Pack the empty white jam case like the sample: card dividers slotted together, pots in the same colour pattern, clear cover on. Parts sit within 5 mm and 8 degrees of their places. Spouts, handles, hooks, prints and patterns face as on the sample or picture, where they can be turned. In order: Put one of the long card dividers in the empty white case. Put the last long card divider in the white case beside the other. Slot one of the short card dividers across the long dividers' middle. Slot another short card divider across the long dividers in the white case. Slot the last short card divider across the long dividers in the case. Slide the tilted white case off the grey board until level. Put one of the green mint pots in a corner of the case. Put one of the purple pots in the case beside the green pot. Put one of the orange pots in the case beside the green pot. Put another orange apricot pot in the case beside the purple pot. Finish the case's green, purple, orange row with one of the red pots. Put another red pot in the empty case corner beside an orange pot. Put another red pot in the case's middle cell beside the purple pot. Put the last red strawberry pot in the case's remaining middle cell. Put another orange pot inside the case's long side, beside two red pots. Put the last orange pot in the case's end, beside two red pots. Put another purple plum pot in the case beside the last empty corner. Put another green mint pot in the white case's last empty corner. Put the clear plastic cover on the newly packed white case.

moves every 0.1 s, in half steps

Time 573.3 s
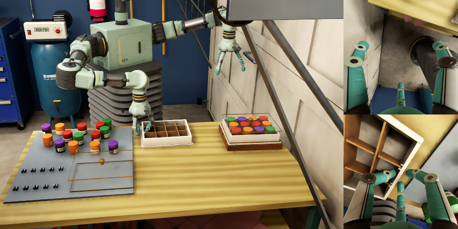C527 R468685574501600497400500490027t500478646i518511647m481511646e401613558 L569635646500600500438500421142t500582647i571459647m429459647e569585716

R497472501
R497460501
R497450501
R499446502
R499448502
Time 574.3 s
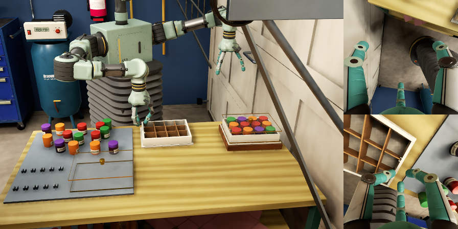C527 R468673574501600497401500490027t500478646i518511647m481511646e400606558 L569635646500600500438500421142t500582647i571459647m429459647e569585716

R535498505506488502500
R563500507
R585500510
R603502513
R611502516
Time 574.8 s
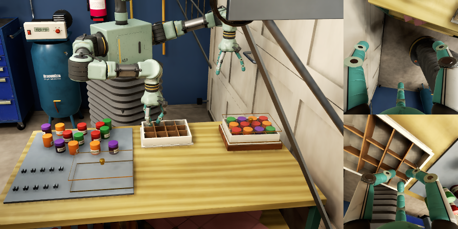C527 R484673576499600500401499485027t500478646i518511647m481511646e413606559 L570635646500600500438500421142t500582647i571459647m429459647e569585716

R615502516
R613502515
R609508514
R596516513
R569526509
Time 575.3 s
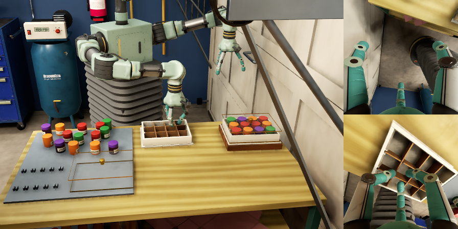C527 R507676579499600500401499485027t500478646i518511647m481511646e436608567 L570635646500600500438500421142t500582647i571459647m429459647e569585716

R538530504
R513526502
R502518501
hold
R497506501
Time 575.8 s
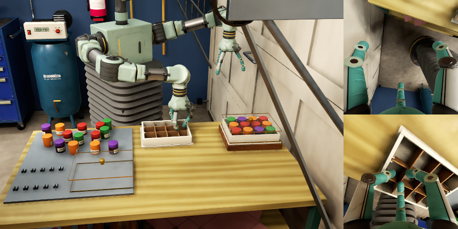C527 R510680579500600500401500485027t500478646i518511646m481511646e441611569 L569635646500600500438500421142t500582647i571459647m429459647e569585716

hold
hold
R494484501t500495501i505503501m496502501
R489462502501498498500t500489500i513507500m489506501
R461440504501494498500m489506501
R428432509501488498500i507503500m493504500
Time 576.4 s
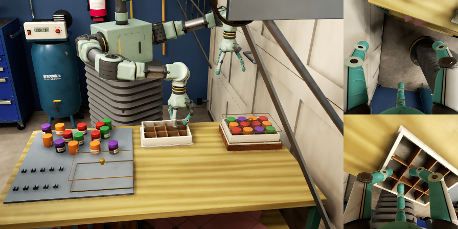C527 R510677579500600500401500484042t500471647i525515647m475514647e439608568 L570635646500600500438500421142t500582647i571459647m429459647e569585716

R392448513500480500500i501501500m498501500
R368470516500476500500
R358488516500472500500
R355494517502472501500i499499500
R354496518501472503500
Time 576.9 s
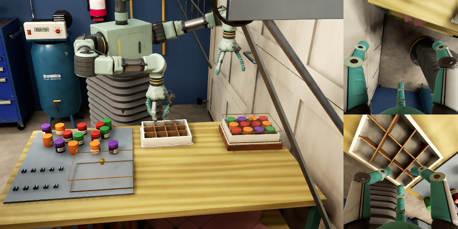C527 R483669582501600500406501467050t500468646i529517647m471517647e416603560 L569635646500600500438500421142t500582647i571459647m429459647e569585716

R354498518501472503500
R354496518502470501500
R354498518502470501500
R354498518502470501500
R357498518500472500500
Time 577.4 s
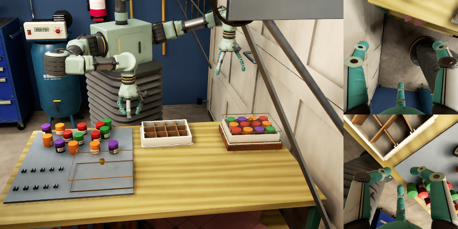C527 R456669585501600500414500450049t500468646i528516646m471516647e388602559 L569635646500600500438500421142t500582647i571459647m429459647e569586716

R364502518500472500500
R375508516499472502500
R404516512501474503500
R436522509501480503500
R467518506502488501500
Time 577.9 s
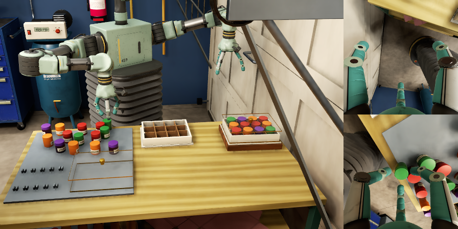C527 R429671588500600500426500432049t500468646i528516646m471516647e364604564 L569634646500600500439500421142t500582647i571459647m429459647e569586716

hold
R496500502500498500500
hold
hold
R502506501
R502516501
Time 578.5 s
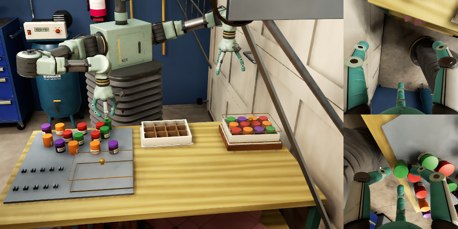C527 R427673589500600500428500431049t500468646i528516646m471516647e362605565 L569635646500600500438500421142t500582647i571459647m429459647e569586716

R502524501
R500526500t500504500i497498500m504498499
R499522502i496498500m505497499
R499516502t500504500i496498500m505497500
R499508502t500504500i496498500m504498500
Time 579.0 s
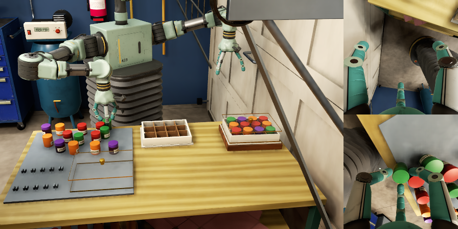C527 R428678589500600500428500431041t500471646i525514646m475514646e363607564 L569635646500600500438500421142t500582647i571459647m429459647e569586716

Rt500504500i496498500m504498500
Rt500504500i496498500m504498500
Rt500501499i498499499m502499499
Rt500505498i493496497m507496497
Rt500509496i488493494m512493494
Rt500511496i486492494m514492494
R499498502
R499488502
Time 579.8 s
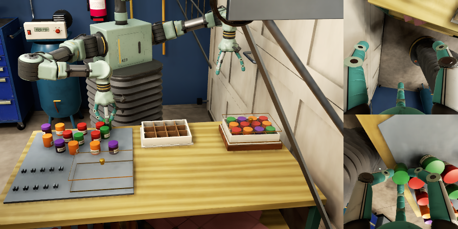C527 R428679588500600500428500431034t500475646i522513646m478512646e363607564 L569635646500600500438500421142t500582647i571459647m429459647e569586716

R499470502
R499440502
R502412501
R524404497500504500500
R562420487500512500500
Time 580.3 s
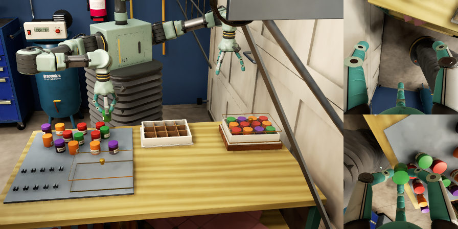C527 R430665588500600500427500431034t500475646i522512646m478512646e362602565 L569635646500600500438500421142t500582647i571459647m429459647e569585716

R600448479500524500500
R623474473500536500500
R630490470500542500500
R631498472500546500500
R631498472498546499500
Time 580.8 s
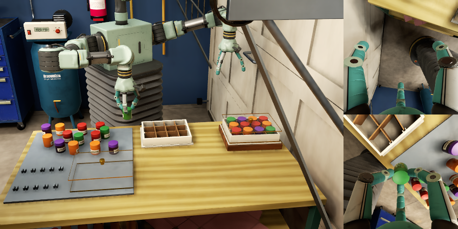C527 R455661582500600501411500453034t500475646i522512646m478512646e386598559 L570635646500600500438500421142t500582647i571459647m429459647e569586716

R630500473498546499500
R630500470498546499500
R630500470498546499500
R630500470498546499500
R630500470498546499500
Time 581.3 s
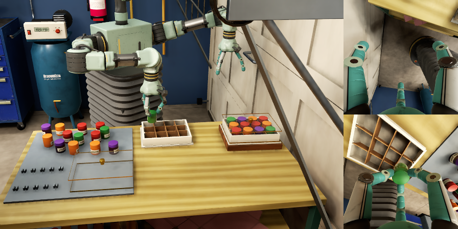C527 R483661575499600500401499486034t500475646i522512646m478512646e412599560 L570635646500600500438500421142t500582647i571459647m429459647e569585716

R630500470498546499500
R630500470498546499500
R623506473498546499500
R613518473499546497500
R588528478499542497500
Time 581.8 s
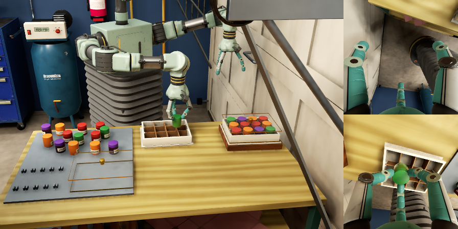C527 R508663569499600500401499516034t500475646i522512646m478512646e437601568 L570635646500600500438500421142t500582647i571459647m429459647e569585716

R556534485498538499500
R526528494498526499500
R507516497498516499500
hold
hold
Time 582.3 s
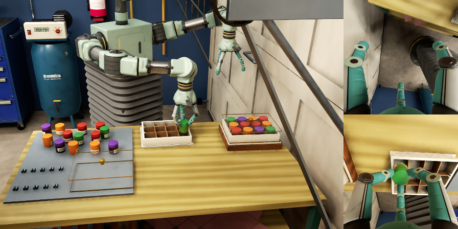C527 R516669567500600500406500534034t500475646i522512646m478512646e445605572 L569635646500600500438500421142t500582647i571459647m429459647e569585716

R497498501
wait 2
R497496501500510500500
R497496501500524500500
R497496501500544500500
R496496502500558500500
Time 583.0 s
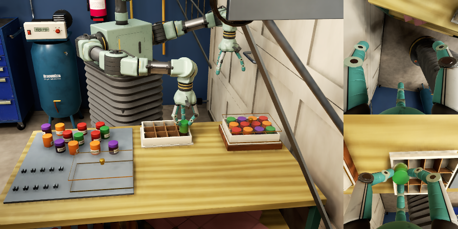C527 R516669567500600500411500545034t500475646i522512646m478512646e445606572 L570635646500600500438500421142t500582647i571459647m429459647e569585716

R496496502500568500500
R496496502498574499500
R497496501498576499500
R497496501500578500500
R497496501500578500500
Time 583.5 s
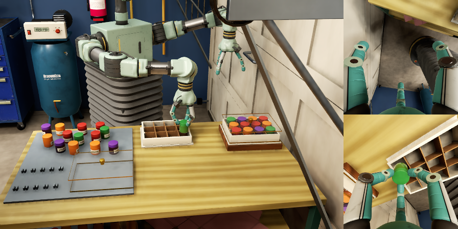C527 R516669567500600500445500584034t500475646i522512646m478512646e445608572 L570635646500600500438500421142t500582647i571459647m429459647e569585716

R496498502500576500500
R496498502500568500500
R497496501500556500500
R497496501500536500500
hold
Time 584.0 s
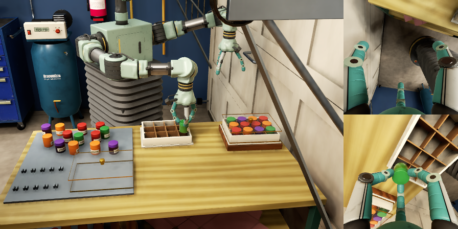C527 R516669567499600500488500599034t500475646i522512646m478512646e445609572 L570635646500600500438500421142t500582647i571459647m429459647e569585716

hold
hold
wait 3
R494496501
hold
hold
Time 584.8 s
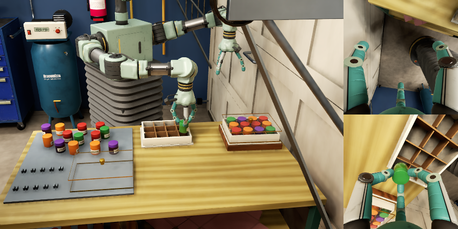C527 R516669567499600500491500600034t500475646i522512646m478512646e445609572 L570635646500600500438500421142t500582647i571459647m429459647e569585716

hold
hold
R497496501501486498500
R496496499501470498500
R496496499499450497500
R494496501498434499500
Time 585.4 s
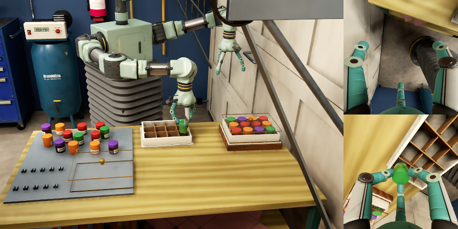C527 R515669567500600500472500596034t500475646i522512646m478512646e445609571 L570635646500600500438500421142t500582647i571459647m429459647e569585716

R496496502500424500500
R497496501500420500500
R497496501500420500500
R497496501500420500500
R496496502500420500500
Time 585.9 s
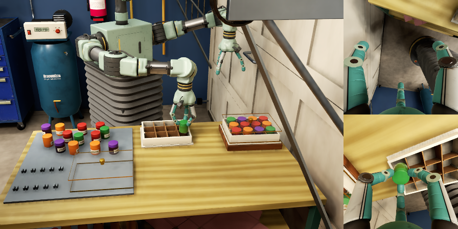C527 R515669567500600500424500565034t500475646i522512646m478512646e445606571 L570635646500600500438500421142t500582647i571459647m429459647e569585716

R496496502500420500500
R496496502500426500500
R497496501500436500500
R497496501501458498500
R497496501501478498500
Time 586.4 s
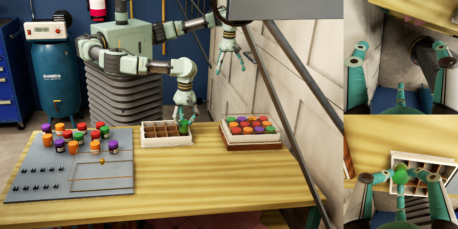C527 R515669567500600500403500525034t500475646i522512646m478512646e445604572 L570635646500600500438500421142t500582647i571459647m429459647e569585716

hold
R496496502500498500500
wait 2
R497502501
R497510501
R497520501
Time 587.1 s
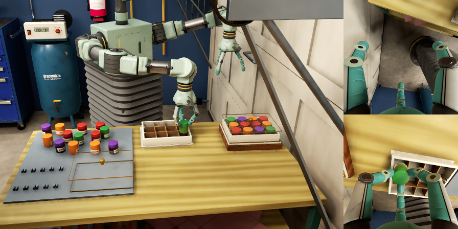C527 R515669567500600500403500523034t500475646i522512646m478512646e445604572 L570635646500600500438500421142t500582647i571459647m429459647e569585716

R497528501
R497532501
R497534501
R497530501e506530502
R494524501e505532503
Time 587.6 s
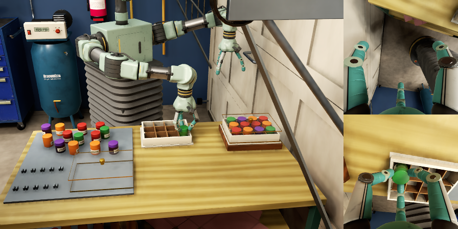C527 R516676567500600500403500523034t500475646i522512646m478512646e445609572 L570635646500600500438500421142t500582647i571459647m429459647e569585716

R494518501e503526502
R494510501e503514502
Ri487494495m512492495
hold
hold
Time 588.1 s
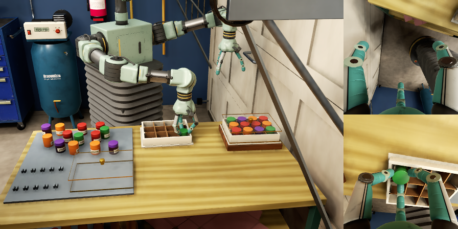C527 R515679567500600500403500523034t500475646i521513646m478512646e445612571 L570635646500600500438500421142t500582647i571459647m429459647e569586716

hold
R497498501t500505498i494496497m507496497
Rt500499500i500499500m501500500
Rt500498500i501501500m499501500
Rt500498500i502502500m498501500
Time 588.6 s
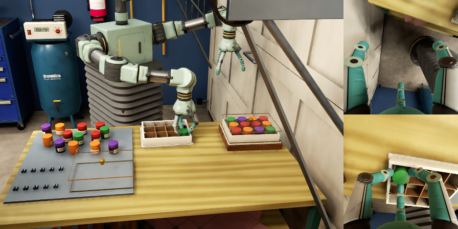C527 R515679567500600500403500523038t500473646i523514646m477513647e445612571 L570635646500600500438500421142t500582647i571459647m429459647e569586716

Rt500498500i502502500m497501500
Rm498501500
Ri502501500m498501500
Rt500499500m499501500
Rt500498500m499501500
Ri501500500
R497496501m500501500
R497494501m500501500
R497482501
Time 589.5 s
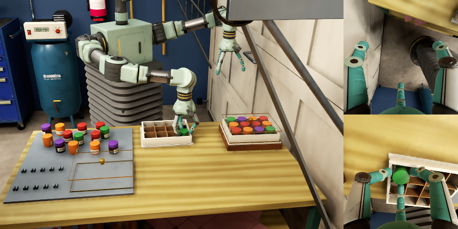C527 R515679567500600500403500523045t500469646i526515646m474515647e445612571 L570635646500600500438500421142t500582647i571459647m429459647e569586716

R494466501
R477452494t500498500i502501500m498501500
R448448481
R415454468
R390470458
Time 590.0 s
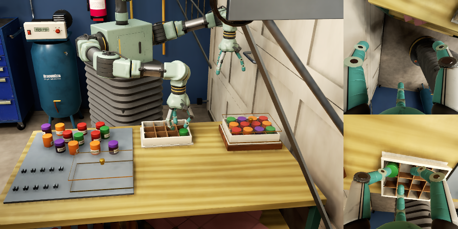C527 R507671564500600500403500523049t500468646i528516646m472516647e438606568 L570635646500600500438500421142t500582647i571459647m429459647e569586716

R376484454
R372492453
R372496453
R372496453
R372496453
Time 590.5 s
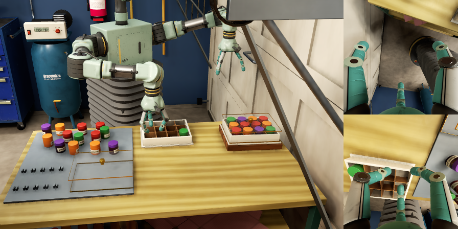C527 R480669554500600500403500523049t500467646i528516646m472516647e412604559 L569635646500600500438500421142t500582647i571459647m429459647e569586716

R372496453
R372496453
R372496453
R375500455
R385504459500498500500
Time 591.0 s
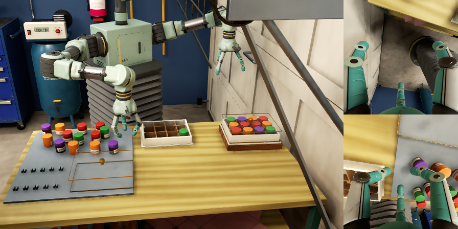C527 R454669544500600500403500523049t500467646i528516646m472516647e387603559 L569635646500600500438500421142t500582647i571459647m429459647e569586716

R405512466
R434520476
R461520486
hold
hold
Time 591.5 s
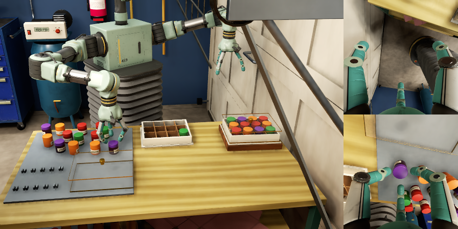C527 R443673539500600500403500522049t500467646i528516646m472516647e375605561 L569635646500600500439500421142t500582647i571459647m429459647e569586716

hold
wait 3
R502496504
hold
hold
hold
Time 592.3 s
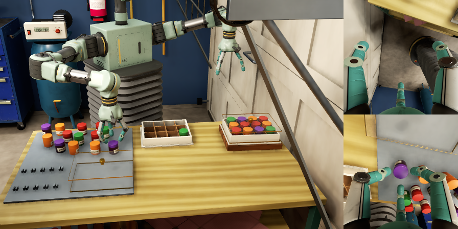C527 R443673539500600500403500522049t500467646i528516646m472516647e376605560 L569635646500600500438500421142t500582647i571459647m429459647e569586716

hold
R499508502
R499516504
R499524504
R501526503t500503500i497498500m504498500
R499524502t500504500i496498500
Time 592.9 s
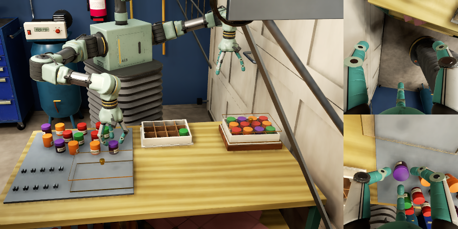C527 R443676540500600500402500522048t500468646i528516646m472516647e376607560 L569635646500600500438500421142t500582647i571459647m429459647e569586716

R499516502i496498500m504497500
R499508502t500504500i496498500m504497500
Rt500504500i496497500m504497500
Ri496497500m505498500
Rt500499501i500499500m501500500
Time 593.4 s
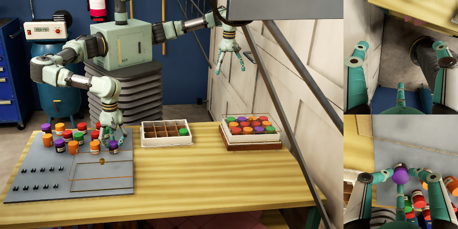C527 R443679540500600500403500522037t500473646i523513647m477512647e376608560 L569635646500600500438500421142t500582647i571459647m429459647e569586716

Rt500504499i495497498m506497498
Rt500508497i489495495m511494495
Rt500511495i485493493m514492493
Rt500510496i486493494
hold
R499494502
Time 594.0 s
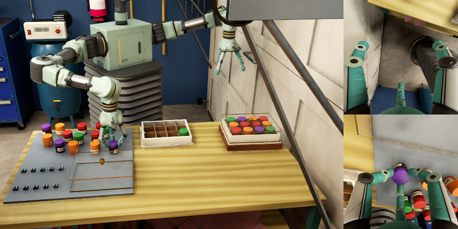C527 R443679540500600500403500522034t500474646i522513646m479511646e376609560 L569635646500600500438500421142t500582647i571459647m429459647e569586716

R499478502
R501458503500498500500m513494494
R512434508500486500500
R527418514500470500500
R551424525500450500500
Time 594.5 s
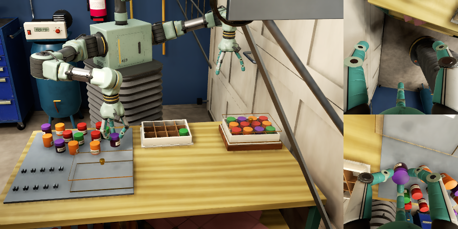C527 R446669541500600500401500512034t500475646i522513646m479512646e377604560 L569635646500600500438500421142t500582647i571459647m429459647e569586716

R572440533500436500500
R588464541500426500500
R594480543500422500500
R597492545500422500500
R597494545498424499500
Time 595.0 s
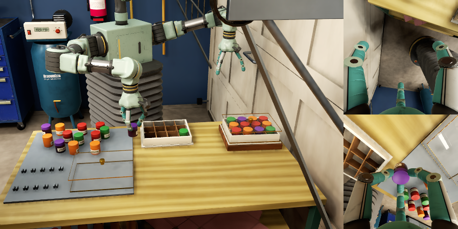C527 R464663549500600500409500460034t500475646i522513646m479512646e393598559 L569635646500600500438500421142t500582647i571459647m429459647e569586716

R597496545498424499500
R597496545498422499500
R597496545500422500500
R597496545500422500500
R597496545501424498500
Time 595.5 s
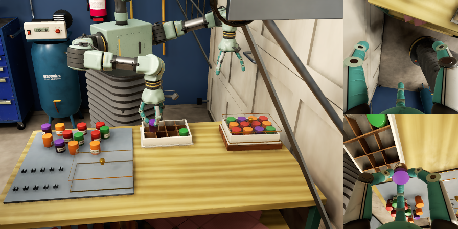C527 R486663558499600500445500417034t500475646i522513646m479512646e413596561 L570635646500600500438500421142t500582647i571459647m429459647e569586716

R596498544501424498500
R591508544501434498500
R582518540498444499500
R557528527498466499500
R530530516498482499500
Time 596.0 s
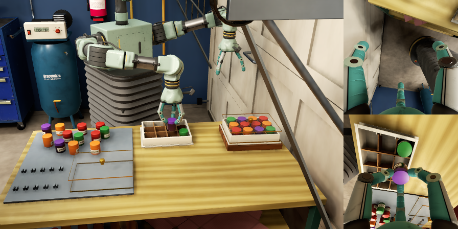C527 R503666566500600500482500402034t500475646i522513646m479512646e432596566 L570635646500600500438500421142t500582647i571459647m429459647e569586716

R508522506
R499510502
hold
hold
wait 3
R496498499
